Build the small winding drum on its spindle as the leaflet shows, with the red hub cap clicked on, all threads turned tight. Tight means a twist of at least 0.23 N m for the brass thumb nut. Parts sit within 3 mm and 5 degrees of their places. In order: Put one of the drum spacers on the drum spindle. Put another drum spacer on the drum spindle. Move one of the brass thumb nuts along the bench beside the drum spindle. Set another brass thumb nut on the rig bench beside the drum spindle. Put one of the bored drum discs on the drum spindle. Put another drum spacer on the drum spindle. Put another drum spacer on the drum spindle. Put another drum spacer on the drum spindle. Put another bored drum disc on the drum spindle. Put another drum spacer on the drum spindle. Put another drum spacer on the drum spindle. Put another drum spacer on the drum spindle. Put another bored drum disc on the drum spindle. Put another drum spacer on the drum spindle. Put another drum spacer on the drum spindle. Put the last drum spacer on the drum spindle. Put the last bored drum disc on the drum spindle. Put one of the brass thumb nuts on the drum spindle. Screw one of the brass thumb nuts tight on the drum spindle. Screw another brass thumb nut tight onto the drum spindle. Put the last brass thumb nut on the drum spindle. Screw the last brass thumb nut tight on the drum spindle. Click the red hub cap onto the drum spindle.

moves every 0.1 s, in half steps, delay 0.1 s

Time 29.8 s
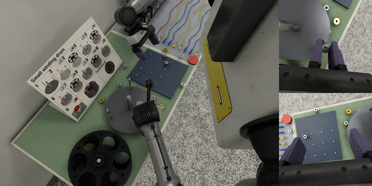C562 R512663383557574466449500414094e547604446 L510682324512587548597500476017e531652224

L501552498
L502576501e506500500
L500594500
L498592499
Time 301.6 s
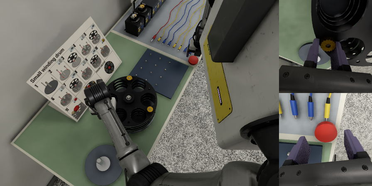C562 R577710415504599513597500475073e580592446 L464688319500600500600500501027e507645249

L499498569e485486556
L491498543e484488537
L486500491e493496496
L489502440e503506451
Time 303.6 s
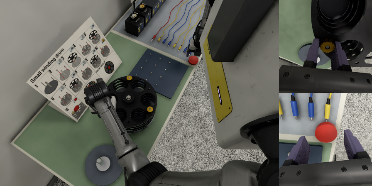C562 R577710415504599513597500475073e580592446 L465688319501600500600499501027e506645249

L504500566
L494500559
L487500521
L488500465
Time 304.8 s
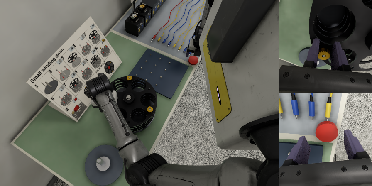C562 R577710415503599513597500475073e580592446 L465688327500600500600500501027e506644257

L492500431e503508438
L500500439
L510498476
L508498530
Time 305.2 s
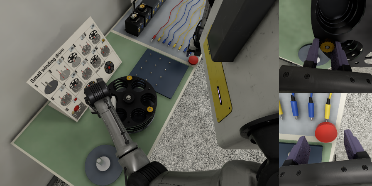C562 R577710415504599513597500475073e580592446 L465688319501600500600499501027e506645249

L505500564
L502500555
L497500518
L497500484
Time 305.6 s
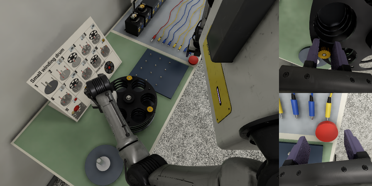C562 R577710415503599513597500475073e580592446 L465688327500600499600500502027e506644256

L498500474
L500500481
hold
hold
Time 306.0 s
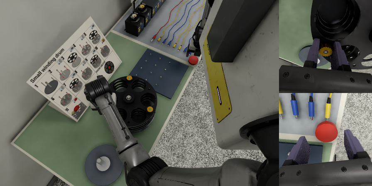C562 R577710415503599513597500475073e580592446 L465688323500600500600500502027e506645253

L500500500500500500490
hold
hold
hold
hold
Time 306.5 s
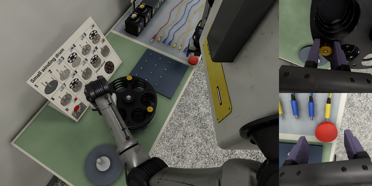C562 R577710415503599513597500475073e580592446 L465688323500600500600500501025e507645253

L498500499
hold
L498500499500500500490
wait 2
L498500499500532500500e481490488
L498500499499564502500
L498500499500580500500
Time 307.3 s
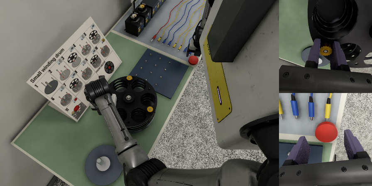C562 R577710415503599513597500475073e580592446 L465688323500600500599500488024e505644252

L498500499500582500500
L498500499500584500500e462476482
L498500499500584500500
L500500500500584500500
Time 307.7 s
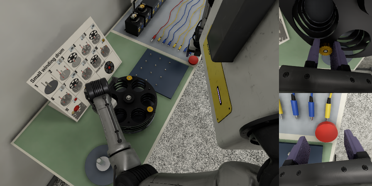C562 R577710415503599513597500475073e580592446 L464688323500600500578500437025e499640249

L500500500500582500500
L502500501500580500500e466474487
L500500500500576500500
L503500499500554500500
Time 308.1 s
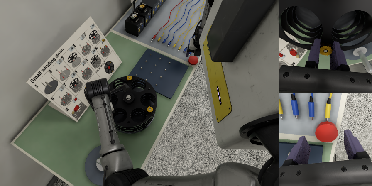C562 R577710415503599513597500475073e580592446 L464688323499600500533500406024e492636246

L503500499
hold
hold
R502522494500502500500 L503500499501502498511
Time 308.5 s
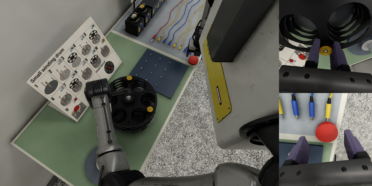C562 R577710415503599513597500475073e580592446 L464688323499600500517500402025e489633246

R502544492 L503496499
R503554490500502500500 L501480498
R501546496500502500460 L501460496500500500500
R500528500500502500460 L497454489501496496500
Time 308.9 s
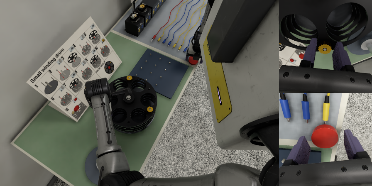C562 R577719414504599513596500474073e583598443 L465685323500600500516500401036e489633245

R497510501500500500460 L498458474504488493500
L493478441512476483500
R500500500500500500460 L493500408517464474500
R501500498500500500460 L490514386518456468500e538512390
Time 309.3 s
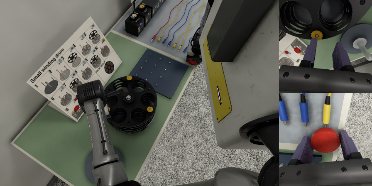C562 R577721414504599513596500473055e584601441 L464679315508600506528504404036e489633238

R501500498500500500490 L491516382519452466500e545508390
R500500500500500500490 L487514381521452467500e549504396
R500500500500500500490 L488512383521452467500e555502404
L487512387521454467500e551496417
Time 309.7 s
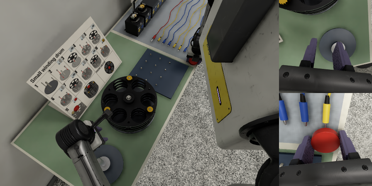C562 R577721414504599513596500473054e584601441 L461681291526593526559506420036e498635217

L488510396518458470500
L490508419513468477500
L494506446509478484500
L497504476507488492500
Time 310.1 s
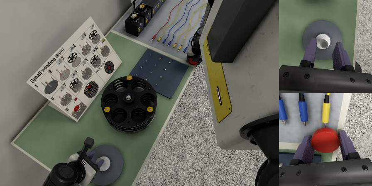C562 R577721414504599513596500473054e584601441 L459683273533584543578501437036e507634202

L499502491
hold
hold
hold
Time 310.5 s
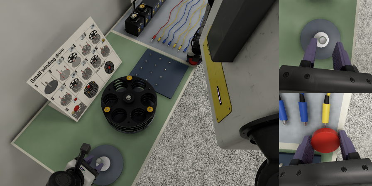C562 R577721414504599513596500473054e584601441 L459684270534582547581500442036e509634200

hold
L501500503
hold
hold
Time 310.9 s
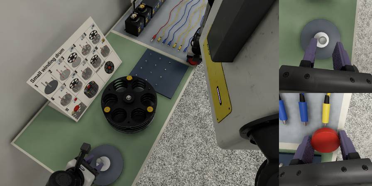C562 R577721414504599513596500473054e584601441 L459684270534582547581500441036e508634200

hold
R500476500
R497454497
R481440486500504500500
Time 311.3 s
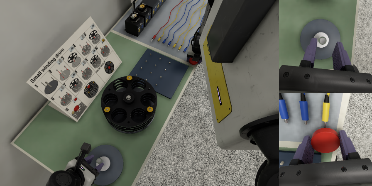C562 R577720414504599513596500473054e584600442 L459684270534582547581500441036e509634200

R460442469499510502500
R436446444497516501500
R418454428497520503500
R405456420497522503500
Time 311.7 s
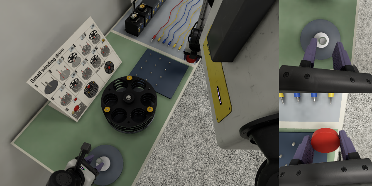C562 R570707408504599512594500467054e579593446 L459684270534582547581500441036e509634200

R406458418495522503500
R406456418496522501500
R405458420497522501500
R406456418497522503500
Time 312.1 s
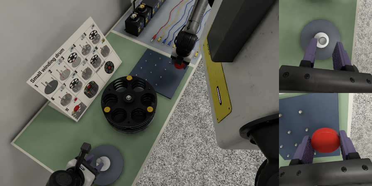C562 R548697390504600508587500451054e577600444 L459684270534582547581500441036e509634200

R406458418497522503500
R405456420497524503500
R404458420497524503500
R405458420497522503500
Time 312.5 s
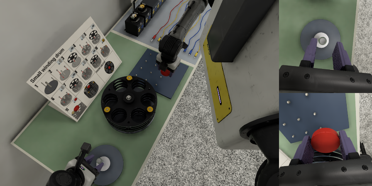C562 R529688373503600506578501437054e575616435 L459684270534582547581500441036e509634200

R406460418496522501500
R406462418496522501500
R402466417497522503500
R402472417499522504500
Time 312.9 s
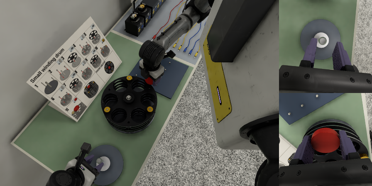C562 R510680357503600503567500426054e564635419 L459684270534582547581500441036e509634200

R402476417499522504500
R406482418497522503500
R412486425497520503500
R432490443499516504500
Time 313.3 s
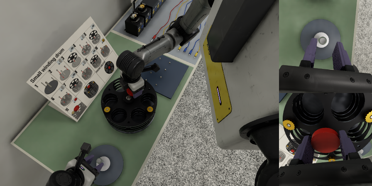C562 R490676340501600501555500416054e547648399 L459684270534582547581500441036e509634200

R453494462499510502500
R477498480
hold
R500500500499500502500
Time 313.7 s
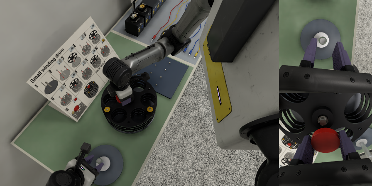C562 R482675333500600500550500413054e538651388 L459684270534582547581500441036e509634200

hold
hold
R514510509
R526520517
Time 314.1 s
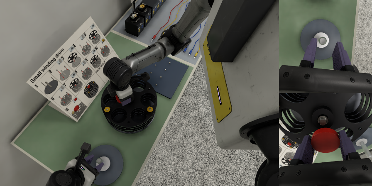C562 R482675333499600500550500413054e538651388 L459684270534582547581500441036e509634200

R531524520
R524522516
R512520508
R506518502
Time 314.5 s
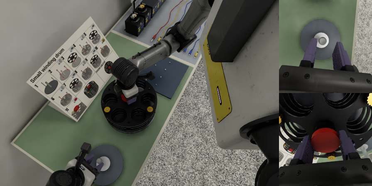C562 R487679337500600500550500413054e544651392 L459684270534582547581500441036e509634200

R500514500
R500512500
R500512500
R500512500
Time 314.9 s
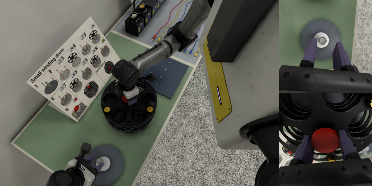C562 R487682337499600500550500413054e545651393 L459684270534582547581500441036e509634200

hold
hold
R500504500
R500496500
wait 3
R500498500500500500526
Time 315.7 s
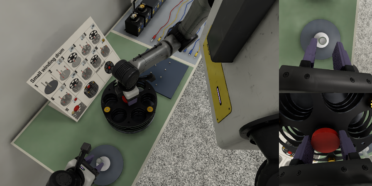C562 R487682337500600500550500413054e545651393 L459684270534582547581500441036e509634200

hold
R500500500
R500496500
R500476500
R500452506
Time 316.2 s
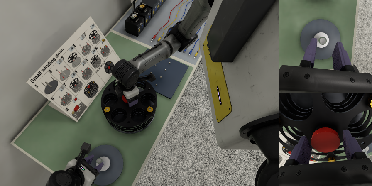C562 R487682337500600500550500413072e545651393 L459684270534582547581500441036e509634200

R499430529
R499424558e472472563
R497438589e463440618
R497458612e466406655
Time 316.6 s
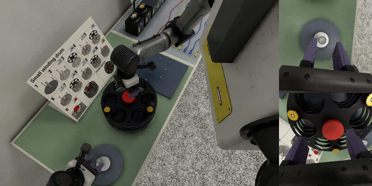C562 R487668344499600500550500413080e542648398 L459684270534582547581500441036e508634200

R499472617e490396648
R500478609499502497500e513410613
R500484582
R500488554
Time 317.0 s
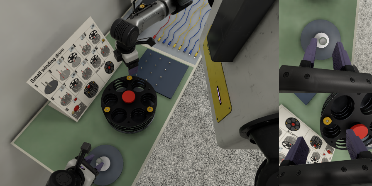C562 R487663364500600500549500413080e540630425 L459684270534582547581500441036e509634200

R500494527
hold
hold
hold
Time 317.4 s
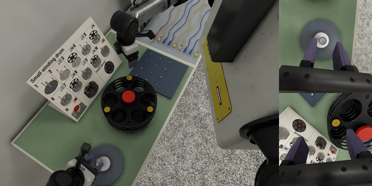C562 R487661372500600499549499413080e542624431 L459684270534582547581500441036e509634200

hold
hold
hold
hold
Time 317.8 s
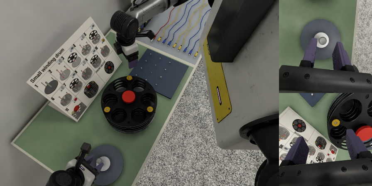C562 R487661372500600500549500413080e542624431 L459684270534582547581500441036e509634200

hold
hold
hold
hold
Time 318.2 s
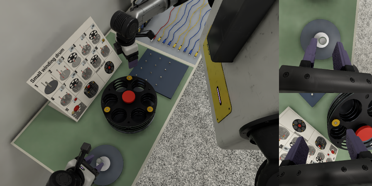C562 R487661372500600500549500413080e542625431 L459684270534582547581500441036e509634200

done
